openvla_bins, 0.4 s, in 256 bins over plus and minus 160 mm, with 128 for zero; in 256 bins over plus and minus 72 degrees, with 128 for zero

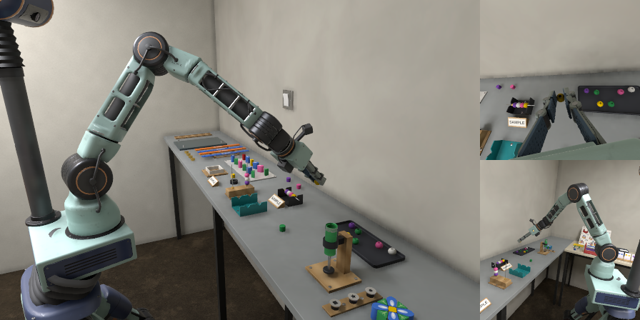R 239 56 995, 62 49 61, 59 21 -78, 19. Base. Camera 516, -3 -96 -30

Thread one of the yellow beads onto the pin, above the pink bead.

80 94 164 126 110 124 26 128 128 128
